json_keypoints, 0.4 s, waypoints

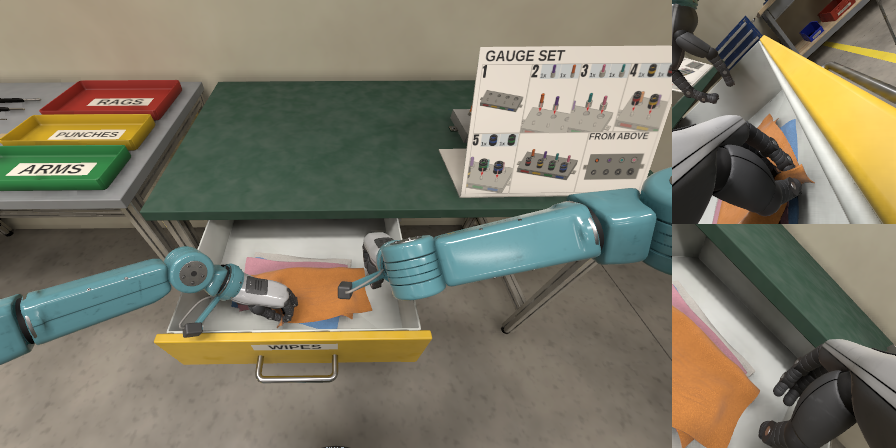R 472 -73 813, 3 0 -100, 100 7 3, 30, tips 15 25 124, 21 69 125, 4 69 125. L 425 120 719, 1 -9 -100, -12 99 -9, 0, tips 18 -44 122, 22 -58 125, 4 -53 123. Base. Head 0 49. Camera 166 0 1310, 66 0 -75, 0 -100 0
{"right": {"points": [468.7, -73.2, 932.5, 447.3, -74.7, 811.8, 496.7, -71.1, 813.2], "thumb": [15.0, 24.8, 124.1], "index": [21.2, 69.4, 125.2], "middle": [4.2, 69.2, 125.2]}, "left": {"points": [423.3, 131.7, 839.0, 423.4, 130.4, 718.5, 425.9, 110.6, 720.4], "thumb": [17.9, -43.6, 122.3], "index": [22.4, -58.2, 125.2], "middle": [3.8, -52.9, 123.2]}, "base": [0.0, 0.0, 0.000], "head": [0.000, 0.850]}

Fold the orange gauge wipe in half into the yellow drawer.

{"right": {"points": [468.7, -73.2, 932.4, 447.2, -74.8, 811.8, 496.8, -71.1, 813.2], "thumb": [15.2, 24.5, 124.2], "middle": [4.2, 69.3, 125.2]}, "left": {"points": [430.7, 134.5, 861.2, 430.7, 133.1, 740.7, 433.2, 113.3, 742.6], "thumb": [19.0, -65.7, 112.2], "index": [20.0, -39.3, 117.2], "middle": [4.2, -49.1, 121.4]}}
